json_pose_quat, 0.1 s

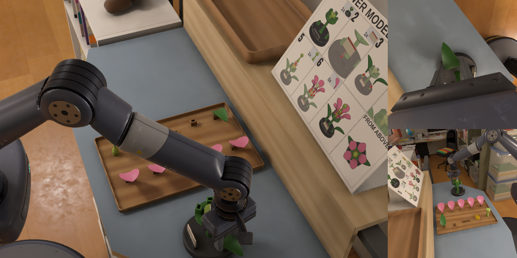R 626 -193 71, -1 0 -100, -89 -45 0, 36. Base. Camera 459 -800 1098, 10 68 -73, 99 -15 0
{"arm": {"position": [0.626, -0.193, 0.071], "rotation": [0.000, 0.852, -0.524, -0.003], "gripper": 0.036}, "base": [0.000, 0.000, 0.000]}

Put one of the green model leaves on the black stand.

{"arm": {"position": [0.626, -0.193, 0.070], "gripper": 0.026}}
